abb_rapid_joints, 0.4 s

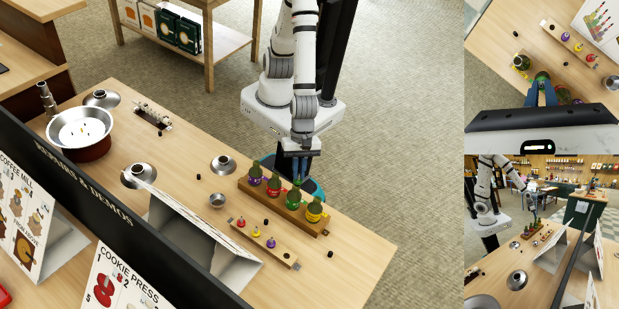R joints -53 15 128 1 18 -1, 343 373 188, 20 26 -94, 80 -60 0, 11. Torso joints 487. Camera 1032 822 1086, -47 -52 -72, -76 66 2
MoveAbsJ [-52.7,15.4,127.7,0.8,17.8,-1.2], vmax, fine, tool0;
g_MoveTo 11.2;
Set_torso [486.5];

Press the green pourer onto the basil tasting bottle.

MoveAbsJ [-52.6,16.6,128.3,0.9,16.1,-1.5], vmax, fine, tool0;
g_MoveTo 0.0;
